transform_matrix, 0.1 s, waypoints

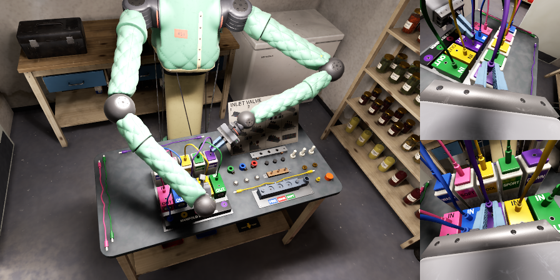R 753 -29 116, -85 -16 -50, -18 98 0, 13. L 610 83 173, 38 -78 -50, -90 -43 0, 13. Base. Camera 1426 -118 1210, -64 14 -76, 13 99 8
right matrix: -0.494 -0.184 -0.850 0.753 -0.090 0.983 -0.161 -0.029 0.865 -0.002 -0.502 0.116; gripper: 0.013
left matrix: 0.216 -0.901 0.377 0.610 -0.449 -0.435 -0.781 0.083 0.867 0.000 -0.498 0.173; gripper: 0.013
base: 0.000 0.000 0.000

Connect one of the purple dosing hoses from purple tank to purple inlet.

right matrix: -0.500 -0.188 -0.845 0.753 -0.093 0.982 -0.163 -0.029 0.861 -0.003 -0.509 0.116; gripper: 0.000
left gripper: 0.000
base: 0.000 0.001 0.000
